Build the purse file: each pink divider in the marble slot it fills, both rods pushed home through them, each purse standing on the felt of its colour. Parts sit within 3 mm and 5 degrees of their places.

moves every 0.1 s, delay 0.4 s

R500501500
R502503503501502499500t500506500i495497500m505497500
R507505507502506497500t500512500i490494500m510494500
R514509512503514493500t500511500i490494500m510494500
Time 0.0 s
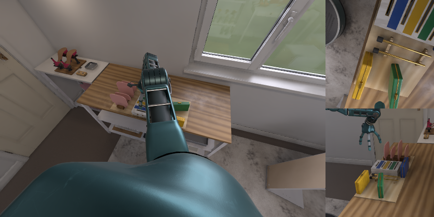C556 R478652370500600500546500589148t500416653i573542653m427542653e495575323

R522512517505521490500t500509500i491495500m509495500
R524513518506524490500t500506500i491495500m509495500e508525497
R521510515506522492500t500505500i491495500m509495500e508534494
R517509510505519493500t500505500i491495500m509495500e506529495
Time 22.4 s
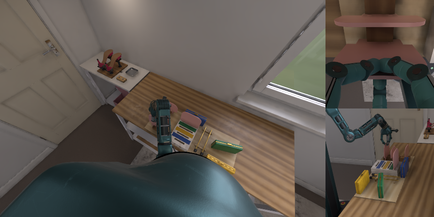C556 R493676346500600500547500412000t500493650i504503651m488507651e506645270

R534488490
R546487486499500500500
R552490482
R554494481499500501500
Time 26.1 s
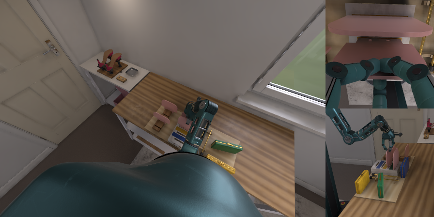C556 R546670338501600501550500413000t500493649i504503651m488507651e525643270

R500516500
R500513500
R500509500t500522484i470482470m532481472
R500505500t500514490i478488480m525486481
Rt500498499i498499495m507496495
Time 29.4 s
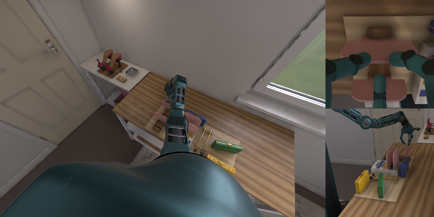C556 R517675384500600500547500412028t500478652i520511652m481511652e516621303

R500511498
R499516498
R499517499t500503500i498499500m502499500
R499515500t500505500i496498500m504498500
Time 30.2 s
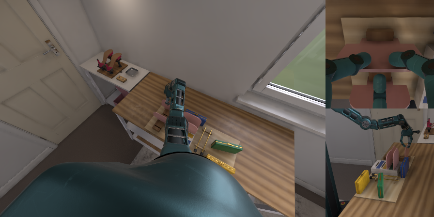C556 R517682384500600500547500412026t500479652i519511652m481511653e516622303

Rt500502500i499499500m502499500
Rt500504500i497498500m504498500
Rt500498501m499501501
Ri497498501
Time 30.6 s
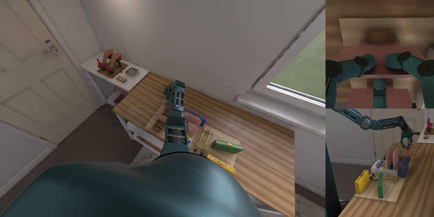C556 R517683383500600500547500412016t500485652i515509652m486508653e516622302

Ri496498500
R500502501i496498500
Ri495497500
Ri495497500
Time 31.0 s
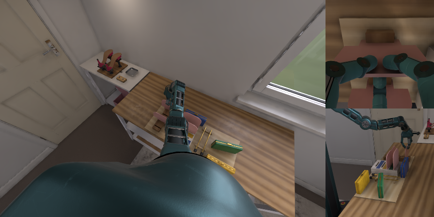C556 R517683383500600500547500412012t500486653i511506652m487508653e516622303

Rt500506497i493496496m508496496
Rt500517491i481489485m522487486
Rt500526484i470483472m533481474
Rt500524484i468482468m535480469
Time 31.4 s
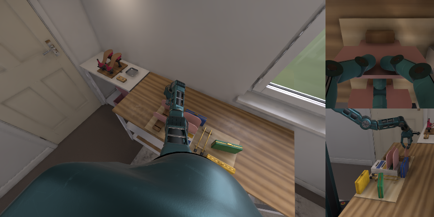C556 R517683384500600500547500412010t500485653i507504653m486508653e516622303

hold
Rt500521485i469482469
Rm534480470
hold
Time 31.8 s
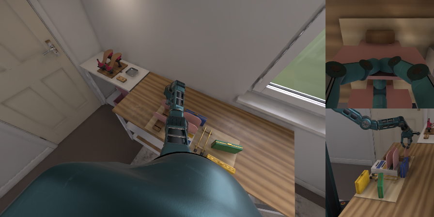C556 R517683383500600500547500412001t500493649i505503651m488507652e516622303

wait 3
R501500500
hold
hold
R500501501
hold
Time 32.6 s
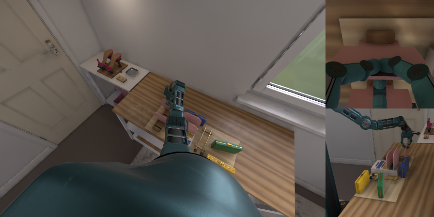C556 R517683384500600500547500412000t500493649i505503651m488507652e516622303

R500500501
R500494500
R500486500
R500479499
R499474496
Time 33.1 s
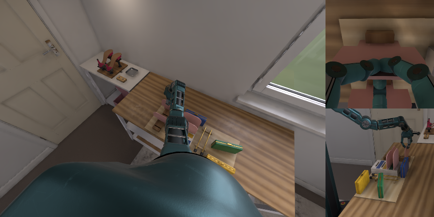C556 R517683384500600500547500412000t500493649i505503651m488507652e516621303

R496469486
R494466474
R493466464
R495468457
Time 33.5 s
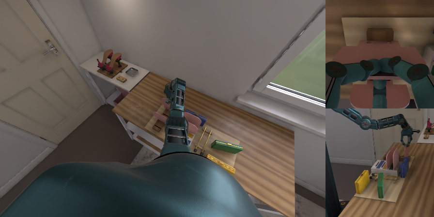C556 R517676383500600500547500412000t500493649i505503651m488507652e516622302

R500473453
R505478450498500500500
R512487449
R518495449497500501500
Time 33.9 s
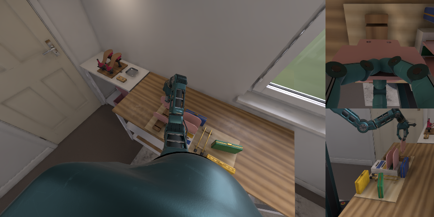C556 R514662372500600501547501412000t500494649i505503651m488507652e515631293

R524506452
R528515456
R530524460
R529528464
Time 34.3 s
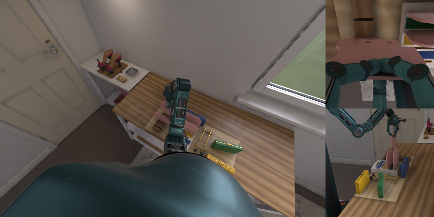C556 R517653351500600501547501412000t500494649i505503651m488507652e517638282

R525527470
R519523476499500500500
R513517483
R508511490
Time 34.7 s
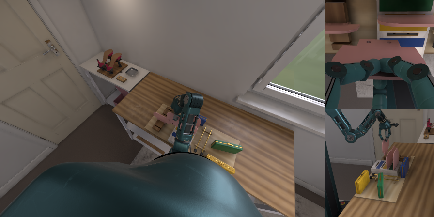C556 R529660333499600499547500412000t500494649i505503651m488507652e519645268

R504505495
hold
hold
hold
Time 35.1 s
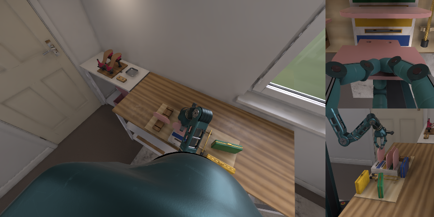C556 R536668324499600498547499412000t500494649i505503651m488507652e519647260

R502502504500499500500
R504504508
R505507509500498499500
R505510508500498499500
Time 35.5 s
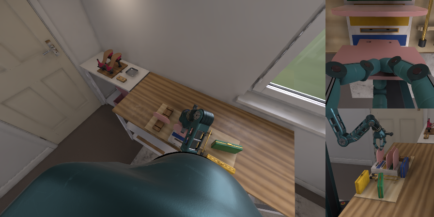C556 R537669323499600498547499412000t500494649i505503651m488507652e519647259

R503511505500498499500
R501510502
R500508500
R500507500
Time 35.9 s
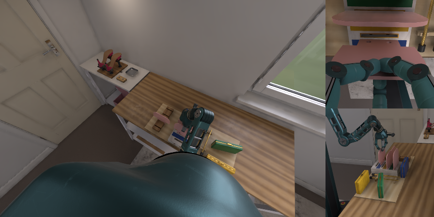C556 R538671326500600498549498413000t500494649i505503651m488507652e520647261

hold
hold
R500501500
hold
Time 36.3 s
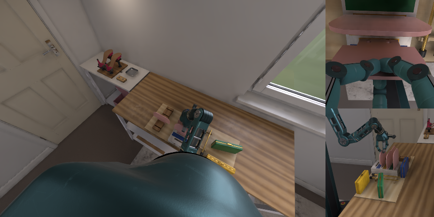C556 R539675327500600498550498413000t500494649i505503651m488507652e519647261

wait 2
R500506500
R500512500
R500516500
R500516500
R500513500
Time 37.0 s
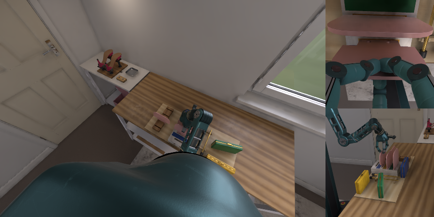C556 R539675327500600498550498413000t500494649i505503651m488507652e519647260

R500510500t500520486i469482470m534480471
Rt500512491i478487480m526485480
Rt500497500i498499495m508495494
R500501500t500486503i513507501m494503500
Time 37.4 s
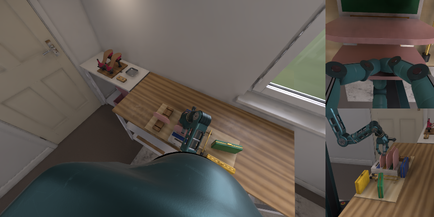C556 R539681327500600498550498413000t500494649i505503651m488507652e518648258

Rt500485504i515509502m492505501
Rt500485504i516509503m492505501
Rt500495501i508504501m495503501
Ri501501500m499501500
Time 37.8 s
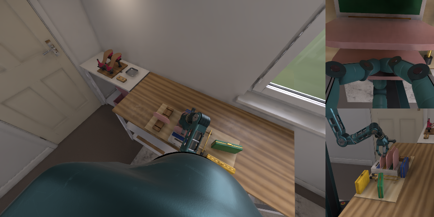C556 R539683327500600498550498413003t500491648i506504650m488507651e518648258

R500500500t500502500
R500495500
R500489501
R500486501
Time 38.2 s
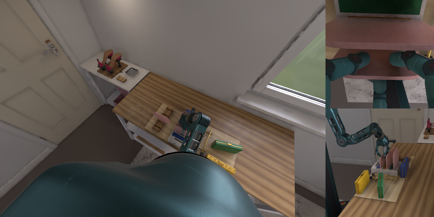C556 R539683327500600498550498413031t500476652i521512652m480512652e518648258

R499487501
R493490505
R485494510
R474496518501501500500
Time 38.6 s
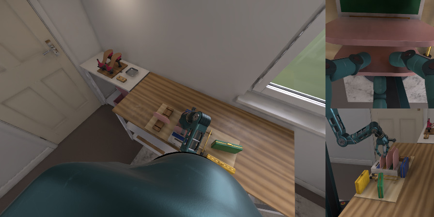C556 R539680327500600498550498413029t500478653i520511652m480512652e518647259

R465498525
R460502530
R460506532501501500500
R461509533
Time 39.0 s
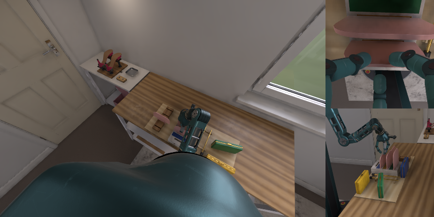C556 R534675330500600498550498413029t500478653i520511652m480511652e517647262

R462509533501501501500
R465508531501501501500
R469506528
R476504522501501500500
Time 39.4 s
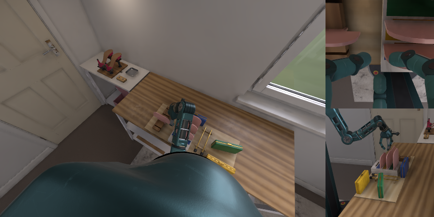C556 R518676342501600499548499412029t500478653i520511652m480511652e513645269

R483503515
R491505508
R497506503
hold
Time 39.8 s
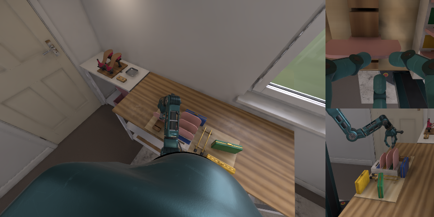C556 R504679355500600499547499412029t500478653i520511652m480511652e509641278

hold
hold
R500506500
R501510500
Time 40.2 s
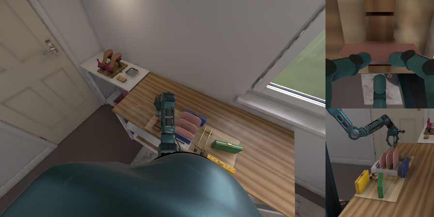C556 R501680358500600500547500412029t500478653i520511652m480511652e508641279

R501515499
R501517500t500503500i498499500m502499500
R500515500t500505500i496498500m504498500
R500510500t500505500
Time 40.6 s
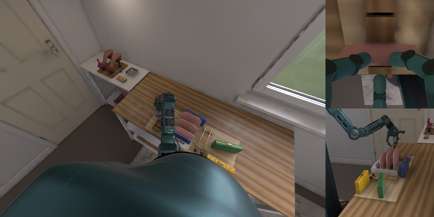C556 R501682358500600500547500412029t500478653i520511652m480511652e508641279

R500506500t500505500i496498500m504498500
Rt500503500i496498500m504498500
Rt500503499i497498499m503498499
Rt500509496i490494495m510494495
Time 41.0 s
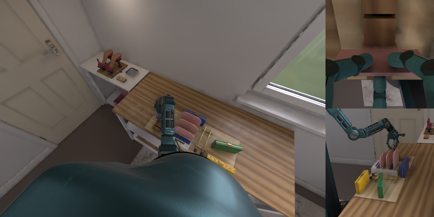C556 R501687358500600500547500412023t500482653i518510652m482510652e508641278

Rt500505500i497498500m503498500
Rt500498501m498501501
Ri500500502
Ri497499501
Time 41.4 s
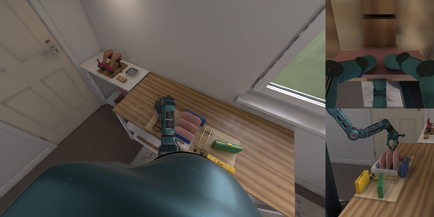C556 R501688358500600500547500412010t500488651i512507651m488507651e508641277

Ri497498500
Ri496498500
Ri495497500
hold
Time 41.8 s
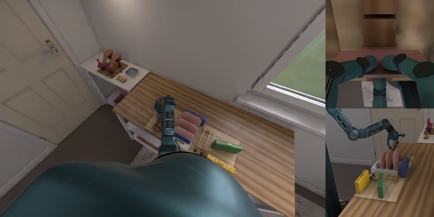C556 R501688358500600500547500412012t500486652i510506652m486508652e508641277

Rt500508496i490494493m510494494
Rt500519489i478487481m524486484
Rt500527482i469482468m534480472
Rm533481472
